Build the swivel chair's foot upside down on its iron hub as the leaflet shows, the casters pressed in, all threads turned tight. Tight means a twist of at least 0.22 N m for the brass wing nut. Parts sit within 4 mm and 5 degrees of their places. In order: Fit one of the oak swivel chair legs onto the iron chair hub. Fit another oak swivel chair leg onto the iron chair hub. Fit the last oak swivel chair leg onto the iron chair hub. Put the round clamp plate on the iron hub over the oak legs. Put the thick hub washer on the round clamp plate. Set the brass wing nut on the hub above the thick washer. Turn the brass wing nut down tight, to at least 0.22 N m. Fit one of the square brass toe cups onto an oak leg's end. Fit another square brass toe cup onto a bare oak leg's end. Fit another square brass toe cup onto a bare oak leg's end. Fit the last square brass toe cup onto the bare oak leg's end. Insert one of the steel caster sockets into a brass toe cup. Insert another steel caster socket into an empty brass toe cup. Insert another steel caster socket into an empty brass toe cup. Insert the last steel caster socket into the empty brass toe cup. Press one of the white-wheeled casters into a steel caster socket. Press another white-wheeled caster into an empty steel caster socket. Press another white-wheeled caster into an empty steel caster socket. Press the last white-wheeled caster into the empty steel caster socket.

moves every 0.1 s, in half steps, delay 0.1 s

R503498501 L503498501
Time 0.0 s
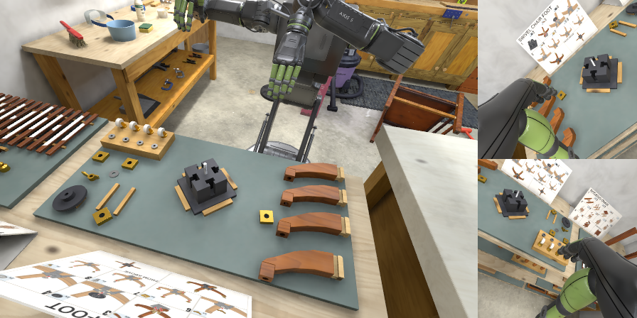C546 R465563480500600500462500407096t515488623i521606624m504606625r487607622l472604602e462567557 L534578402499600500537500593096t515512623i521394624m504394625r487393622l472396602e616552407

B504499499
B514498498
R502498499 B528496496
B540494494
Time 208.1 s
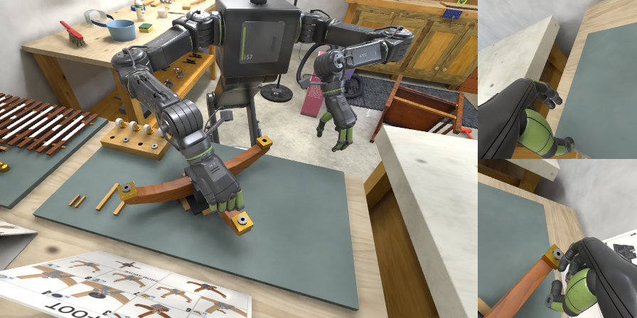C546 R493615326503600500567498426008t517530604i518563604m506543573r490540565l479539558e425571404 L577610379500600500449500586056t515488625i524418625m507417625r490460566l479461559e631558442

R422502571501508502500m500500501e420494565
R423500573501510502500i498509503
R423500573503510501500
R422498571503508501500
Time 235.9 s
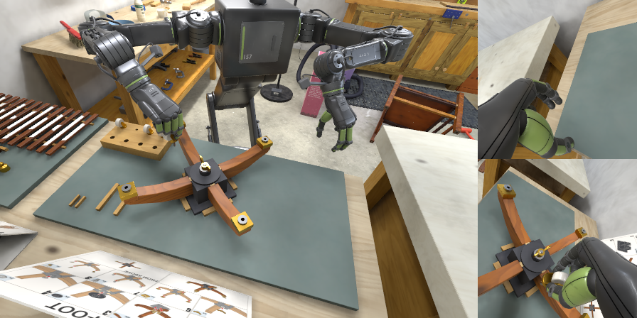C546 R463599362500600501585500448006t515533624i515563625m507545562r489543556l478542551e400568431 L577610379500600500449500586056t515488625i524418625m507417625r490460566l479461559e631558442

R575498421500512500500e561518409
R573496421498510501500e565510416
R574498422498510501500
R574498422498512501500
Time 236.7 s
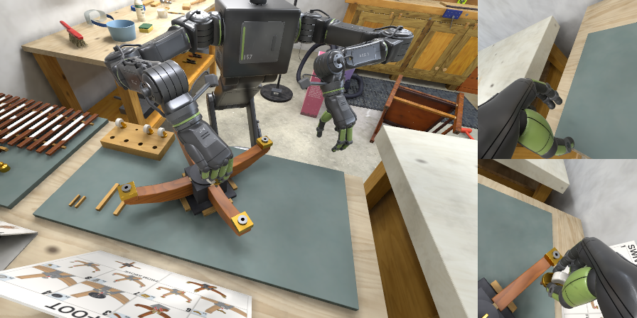C546 R495600326500600501576501435006t515533624i515563625m507545562r489543556l478542551e434571399 L577610379500600500449500586056t515488625i524418625m507417625r490460566l479461559e631557442

R569498425498512501500
R555502441498508501500
R536508460497506499500
R514504481
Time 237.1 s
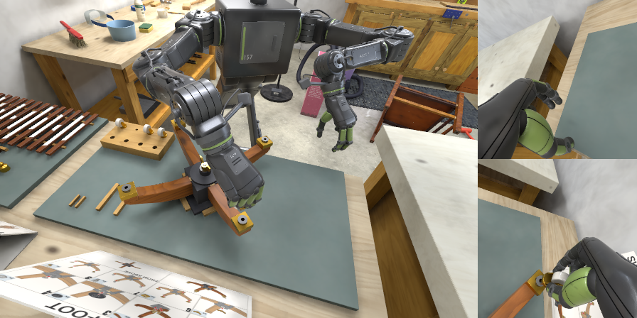C546 R508601313500600501571501430006t515533624i515563625m507545562r489543556l478542551e453569392 L577610379500600500449500586056t515488625i524418625m507417625r490460566l479461559e631557442

hold
R497496502498500501500
hold
R501500502
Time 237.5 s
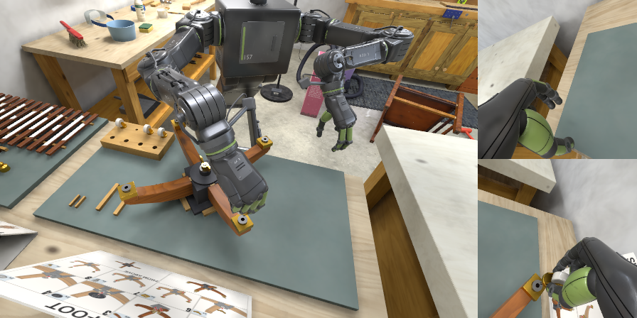C546 R508601312500600501571501430006t515533624i515563625m507545562r489543556l478542551e454569392 L577610379500600500449500586056t515488625i524418625m507417625r490460566l479461559e631557442

R499508503494502499500
R496514505492504498500e477510505
R494516506493504497500
R496512505
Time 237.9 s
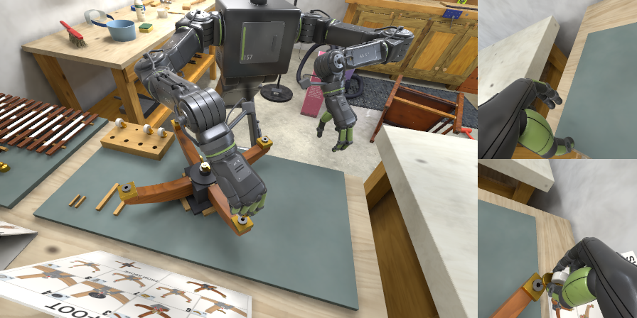C546 R507604312501600496570497428006t515533624i515563625m507545562r489543556l478542551e450571393 L577610379500600500449500586056t515488625i524418625m507417625r490460566l479461559e631558442

R498510504
R501506502
R502508503
R502510503
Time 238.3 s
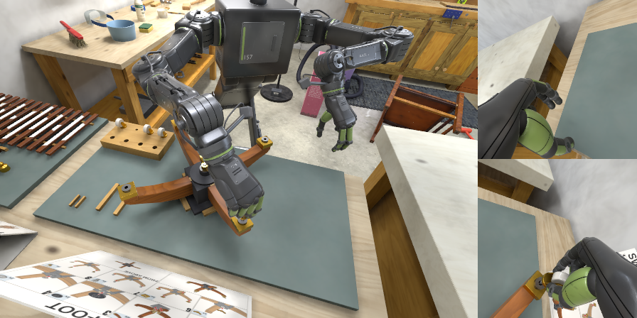C546 R507607312501600496570497428006t515533624i515563625m507545562r489543556l478542551e449572393 L577610379500600500449500586056t515488625i524418625m507417625r490460566l479461559e631557442

hold
R499500503
hold
hold
hold
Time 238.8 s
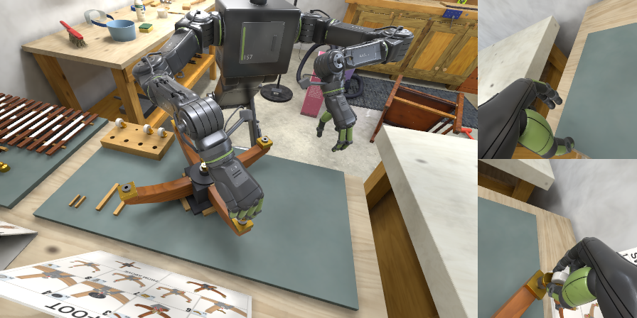C546 R507608312501600496570497428006t515533624i515563625m507545562r489543556l478542551e449573393 L577610379500600500449500586056t515488625i524418625m507417625r490460566l479461559e631558442

hold
Rt503518494
R499496506
hold
hold
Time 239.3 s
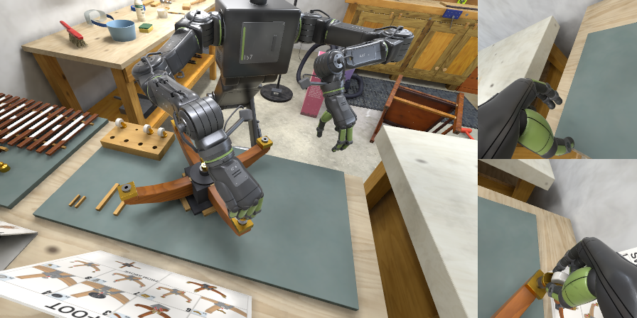C546 R507608313501600496570497428006t516533624i515563625m507545562r489543556l478542551e449573393 L577610379500600500449500586056t515488625i524418625m507417625r490460566l479461559e631558442

hold
R501514502
R499530503
R499534503500498500500
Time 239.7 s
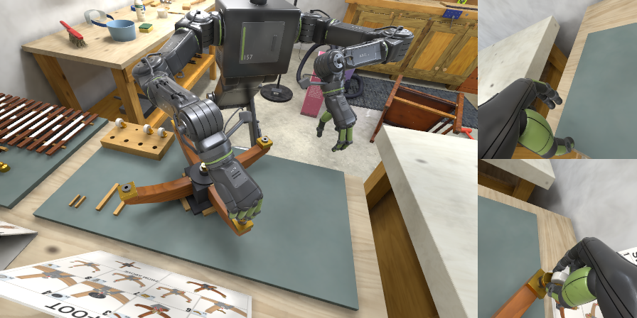C546 R507611313501600496570497428006t516533624i515563625m507545562r489543556l478542551e449575393 L577610379500600500449500586056t515488625i524418625m507417625r490460566l479461559e631558442

R499528503
R498534504501500502500t500519494
R498544504
R497538502
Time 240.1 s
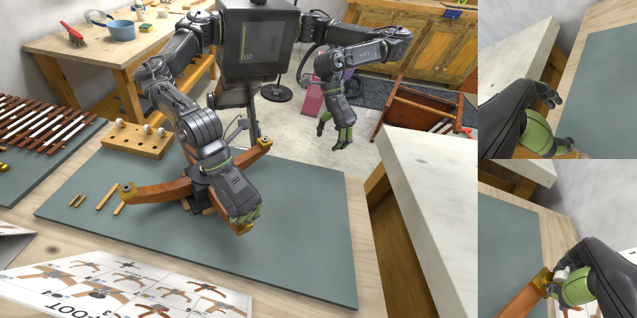C546 R507614312502600495570495429006t516533624i515563625m507545562r489543556l478542551e449577394 L577610380500600500449500586056t515488625i524418625m507417625r490460566l479461559e631558442

R498532504
R496520505
R495504503
R495492503
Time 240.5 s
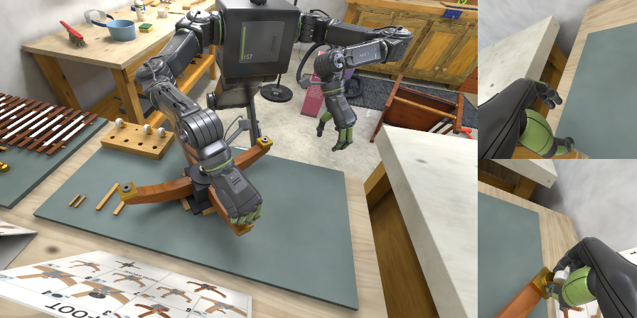C546 R507614312501600496570496429006t516533624i515563625m507545562r489543556l478542551e449576393 L577610379499600500449500586056t515488625i524418625m507417625r490460566l479461559e631558442

R495482503
R496482505
hold
R498484504
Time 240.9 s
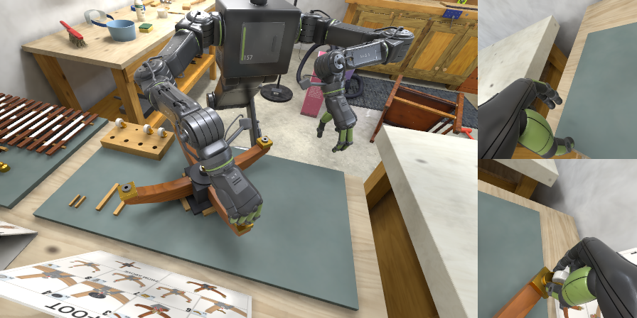C546 R507613312500600497570498429006t516533624i515564626m507545562r489543556l478542551e449576393 L577610379500600500449500586056t515488625i524418625m507417625r490460566l479461559e631558442

hold
Rt500514495i502484495
R499490503t500505499i501495499
Rt500499500i500501500
R499470503t500497500i500503500
R499442503t500495500i500504500
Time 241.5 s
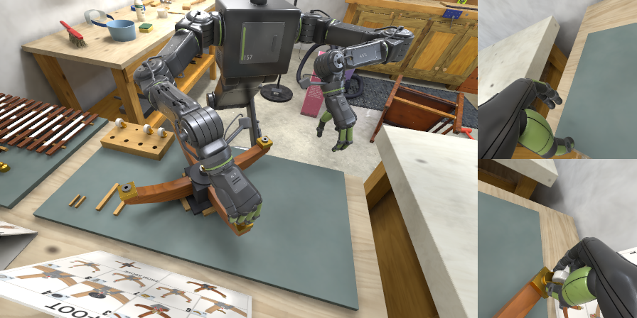C546 R507612313501600496570497429008t516532625i515566626m507545562r489543556l478542551e449575393 L577610379500600500449500586056t515488625i524418625m507417625r490460566l479461559e631557442

R497418507t499487500i500510499m500499505r500498504l500499504e502458496
R490410514498498501500t499493500i500504500m500499506r500499503l500499503e493452497
R463442538499494503500t499494500i500502500m500500506r500498507l501498505
R438484563501492502500i500499500m499500506r500499504l500500503
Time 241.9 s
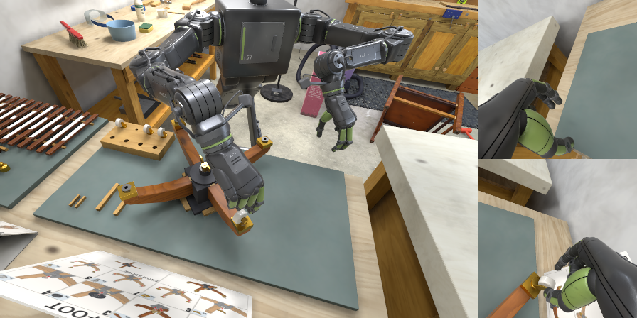C546 R505595315501600495571496430021t515523625i515573626m507544567r490542559l478540554e444567394 L577610379500600500449500586056t515488625i524418625m507417625r490460566l479461559e631558442

R424512574502490499500m499500506r500500504l500500503
R422518578502490499500m500499504r500500502l500500503
R422520578503490501500m500500502r500500502l501500502
R426516578503488501500m500500501r500500502
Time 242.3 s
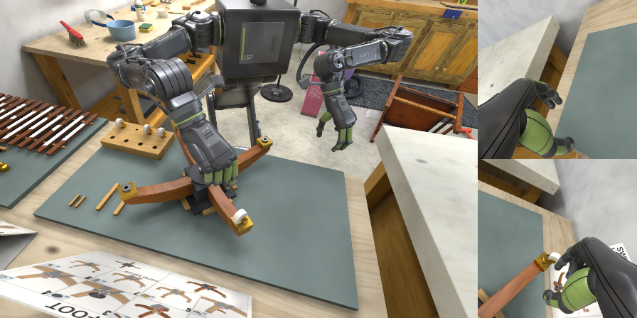C546 R489598330501600496575497434022t515521625i515573626m506543573r490541564l478540558e424572405 L577610379500600500449500586056t515488625i524418625m507417625r490460566l479461559e631558442

R426514578503488501500r500500502l501500501
R425510579500490500500r500499501e426494573
R425506579500490500500l500499501e431482577
R423502577503488501500
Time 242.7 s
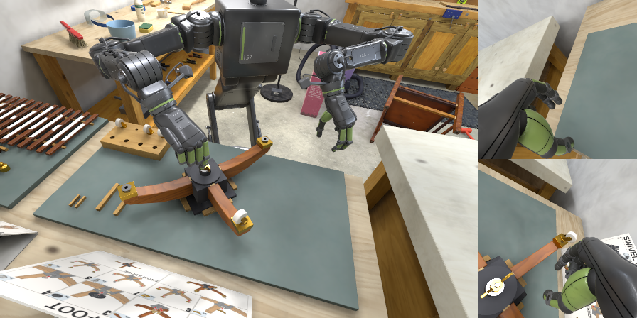C546 R473601346500600496580497441022t515521625i515573626m506543574r490540566l479540559e407570421 L577610379500600500449500586056t515488625i524418625m507417625r490460566l479461559e631557442

R423502577503488501500
R423498577503490501500
R426498578503490501500
R426498578503490501500
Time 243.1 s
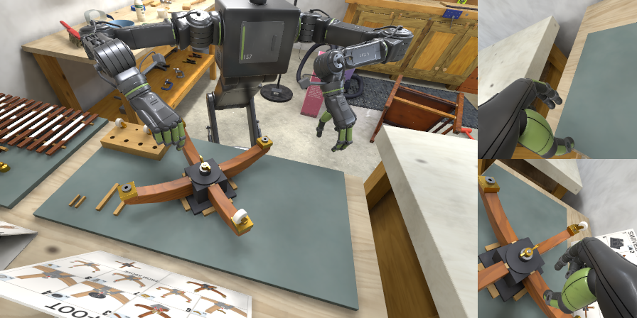C546 R456601362500600497585498447022t515521625i515573626m506543574r490540566l478539560e396565440 L577610379500600500449500586056t515488625i524418625m507417625r490460566l479461559e631558442

R425498576501490502500l501500500
R425498576500488500500
R425498576502488499500
R425498576503490501500e493480583
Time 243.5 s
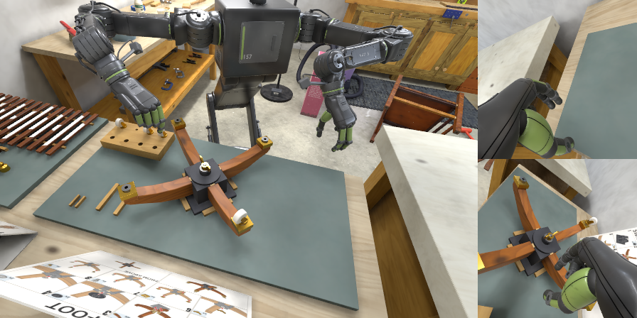C546 R440601379501600497589498454022t515521625i515573626m506543574r490540566l479539559e392556460 L577610379500600500449500586056t515488625i524418625m507417625r490460566l479461559e631558442

R427502575503490501500e498484579
R427508575501490502500e503484579
R427518575501490502500
R429528571501490502500
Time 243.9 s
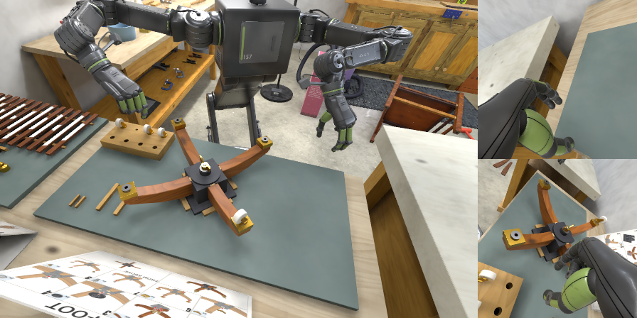C546 R423603395500600498592499461022t515521625i515573626m506543574r490540566l479539559e392553477 L577610379500600500449500586056t515488625i524418625m507417625r490460566l479461559e631558442

R433542566503490501500
R437552564503490501500
R440556562500492500500
R439558560500492500500
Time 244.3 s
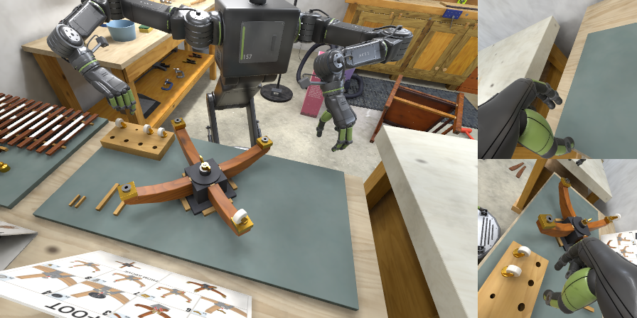C546 R409613410500600499595499467022t515521625i515573626m506543574r490540566l479539559e394553487 L577610379500600500449500586056t515488625i524418625m507417625r490460566l479461559e631558442

R439558560501492502500
R440556559501492502500
R451546550501492502500
R464534537501494502500
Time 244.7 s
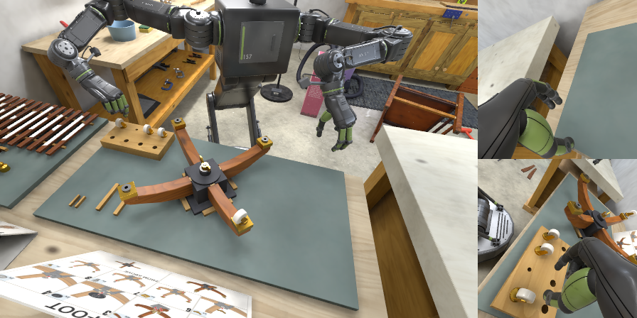C546 R396626423501600500596499473022t515521625i515573626m506543574r490540566l479539559e394555492 L577610379500600500449500586056t515488625i524418625m507417625r490460566l479461559e631558442

R481518519
hold
hold
hold
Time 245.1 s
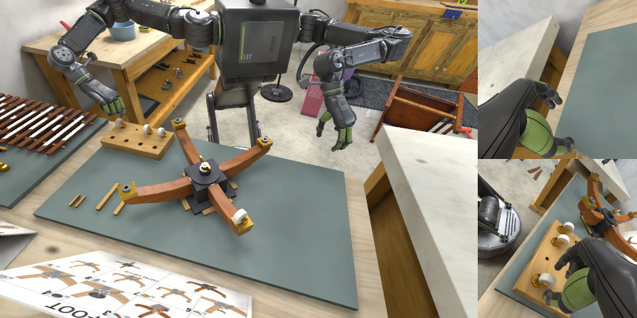C546 R392630426500600500597500475022t515521625i515573626m506543574r490540566l479539559e394556492 L577610379500600500449500586056t515488625i524418625m507417625r490460566l479461559e631558442

hold
hold
R503498498
hold
hold
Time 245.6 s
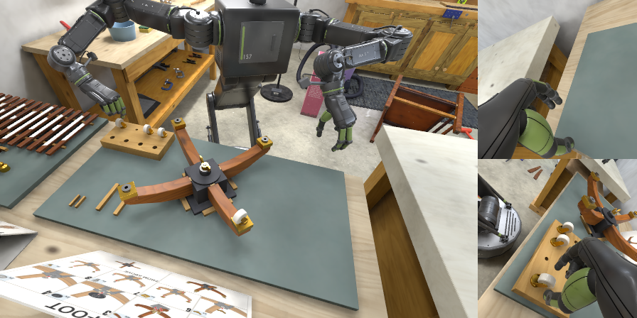C546 R392630426500600500597500475022t515521625i515573626m506543574r490540566l479539559e394556492 L577610379500600500449500586056t515488625i524418625m507417625r490460566l479461559e631558442

hold
R506512506
R509528511
R508534509500502500500
R504530507t500506500i500494500
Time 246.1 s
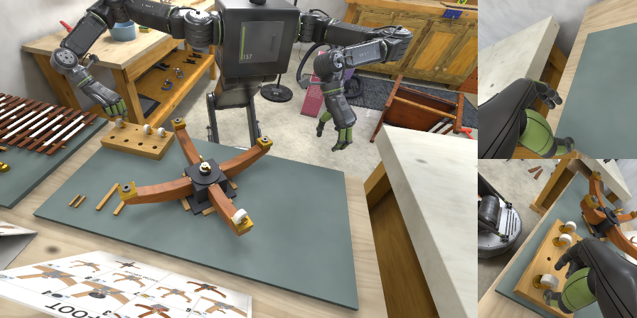C546 R393634427500600500597500475022t515521625i515573626m506543574r490540566l479539559e394557492 L577610379500600500449500586056t515488625i524418625m507417625r490460566l479461559e631558442

R502526503
R503522501t500506500i500494500
R503512501t500505500i500494500
Rt500505500i500494500
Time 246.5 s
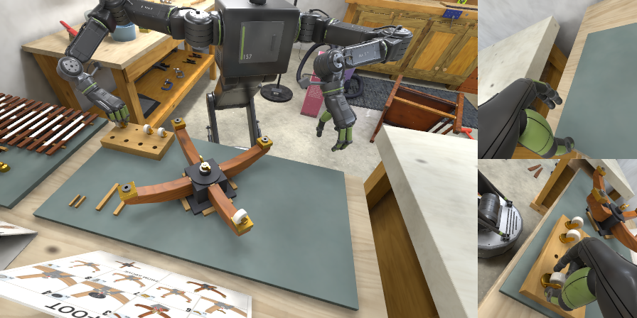C546 R394640428500600500597500474013t515527625i515567626m506543574r490540566l479539559e394559491 L577610379500600500449500586056t515488625i524418625m507417625r490460566l479461559e631558442

R501498502t500505500i501494500
Rt500505500i500499500
Rt500507498i501492498
Rt501514495i502484495m500500497r500500497l500500498
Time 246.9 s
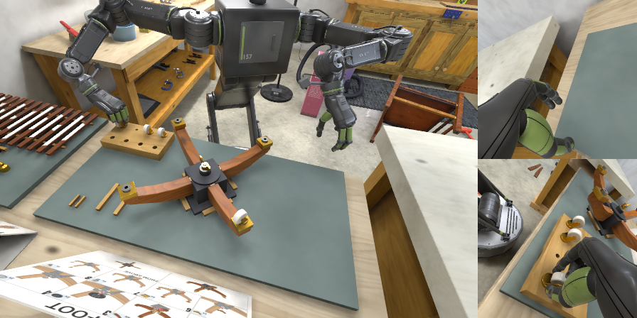C546 R394640428500600500597500474008t515531625i515564626m506543574r490540566l479539559e394559491 L577610379500600500449500586056t515488625i524418625m507417625r490460566l479461559e631558442

Rt502520492i504478491l501500497
R503492501i504479492m500500497r500500497
R503472501t502521493i503479492m500500497r500500497l501501497
R501450502m500500497
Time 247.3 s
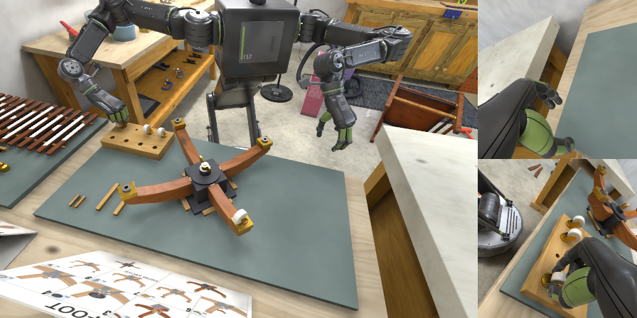C546 R394639428500600500597500474006t515532624i517562626m506543571r490540563l479539557e394558492 L577610379500600500449500586056t515488625i524418625m507417625r490460566l479461559e631558442

R503436501m500500497r500500497l500500498
R506432494m500500497r500501497l500500498
R515440471500502500500
R526452443500504500500m500500497r500501497l500501498
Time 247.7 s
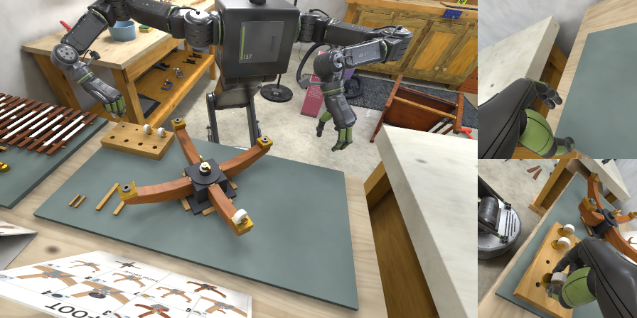C546 R394626427500600500596500474006t515532624i515562625m506544567r490540559l479540554e395554493 L577610380500600500449500586056t515488625i524418625m507417625r490460566l479461559e631558442

R535464421500506500500
R542472409500508500500
R544474406500508500500t503521493m500501498r500501499l500501499
R544474406500508500500
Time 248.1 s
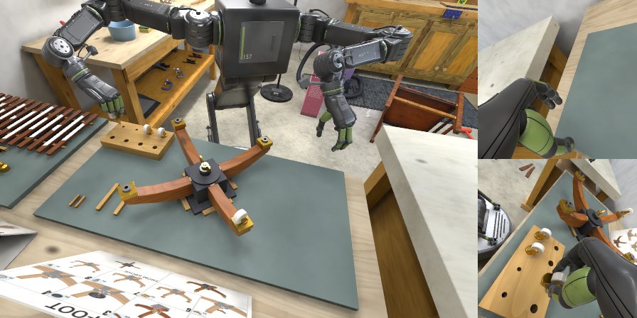C546 R402619409500600500595500469006t515532624i515562625m506544565r490541557l478541552e392555481 L577610379500600500449500586056t515488625i524418625m507417625r490460566l479461559e631558442

R542474407500508500500
R542474407500506500500m500501499r500501499
R542474407497506499500
R542474407497508499500
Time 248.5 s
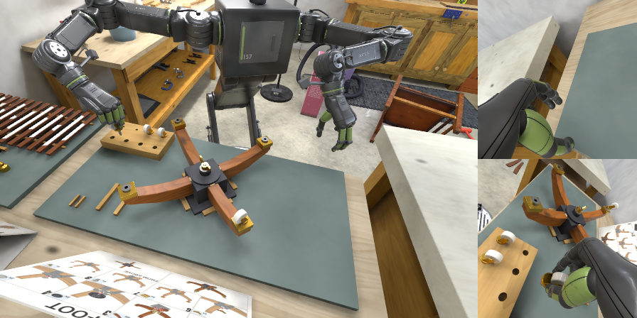C546 R410614388500600501593500464007t515531624i515562625m506545563r490542556l478542551e391558464 L577610379500600500449500586056t515488625i524418625m507417625r490460566l479461559e631558442

R542472407498508501500
R544474408500508500500
R542474409500508500500
R541472408498506501500
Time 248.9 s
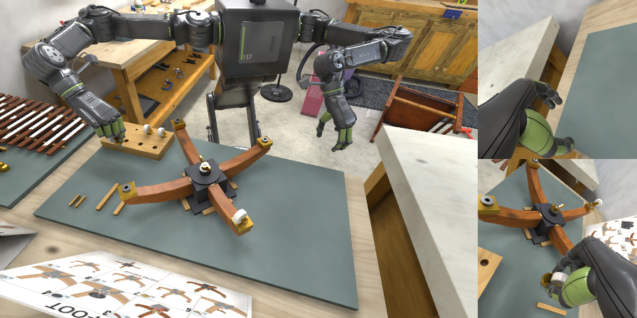C546 R419609367501600501591500459007t515532624i515562625m506545562r490542556l478542551e394564445 L577610379500600500449500586056t515488625i524418625m507417625r490460566l479461559e631558442

R542472407498506501500
R544472408498508501500
R542474409498508501500
R540476413498508501500e557496414
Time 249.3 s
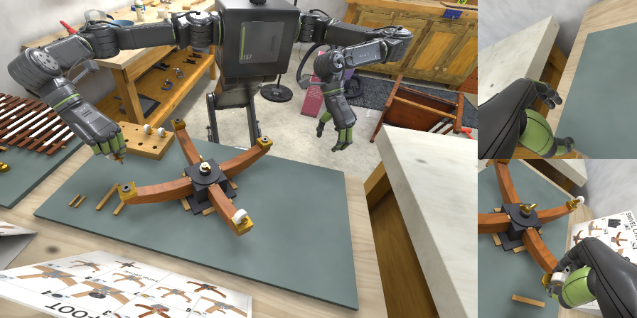C546 R428603347500600501589500454007t516532624i515562625m506545562r490542556l478542551e404568425 L577610379500600500449500586056t515488625i524418625m507417625r490460566l479461559e631558442

R533484432
R522492453498504501500
R510498479
hold
